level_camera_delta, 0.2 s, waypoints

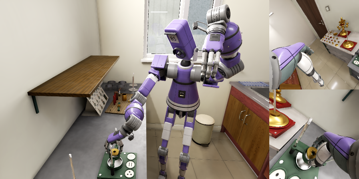R -113 675 710, -2 100 0, -100 -2 10, 44, tips 15 16 124, 24 75 125, 6 75 125, -10 43 56. L 272 163 595, 0 100 0, 39 0 92, 96, tips 15 12 123, 21 -106 124, 4 -106 125, -13 -107 122. Base. Camera 783, 0 38 93, 100 0 0

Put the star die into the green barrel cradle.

R499505501500501500485t500512498i499494500m501495499r500499500 L500501500500500500500 B501500500
